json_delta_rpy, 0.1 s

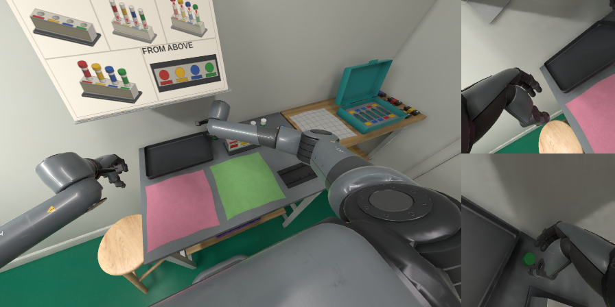R 705 -177 849, 0 -2 -100, 99 -14 0, 42, tips 16 17 124, 26 76 124, 6 76 124, -13 40 66. L 533 218 920, 0 0 -100, -100 -1 0, 48, tips 17 -15 124, 26 -79 125, 6 -79 124, -13 -40 67. Base. Head -22 51. Camera 121 -28 1411, 58 -24 -78, -37 -93 0

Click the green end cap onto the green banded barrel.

{"right": {"position": {"x": 1.0, "y": -0.2, "z": -4.2}}}
